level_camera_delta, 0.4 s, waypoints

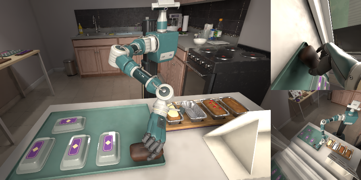R 30 463 364, -54 84 -7, 12 -1 -99, 48, tips 15 3 124, 15 90 125, 6 43 74, -10 40 66, -22 39 59. Base. Camera 516, -2 49 87, 100 4 0

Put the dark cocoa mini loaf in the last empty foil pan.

R499499500500500500495t500506500i499494500m500500500r500500500l500500500 B500500500
